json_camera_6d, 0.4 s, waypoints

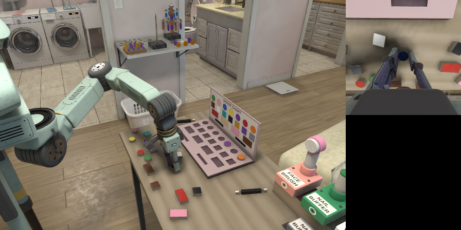R 6 174 914, 16 81 56, 39 47 -79, 26. Base. Camera 1492, -3 -85 -52
{"arm": {"position": [0.006, 0.174, 0.914], "rotation": [0.905, -0.347, 0.245, 0.393, 0.465, -0.793], "gripper": 0.026}, "base": [0.000, 0.000, 0.000]}

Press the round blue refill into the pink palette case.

{"arm": {"position": [0.008, 0.154, 0.905], "rotation": [0.906, -0.347, 0.244, 0.392, 0.465, -0.794], "gripper": 0.014}, "base": [0.000, 0.000, 0.000]}
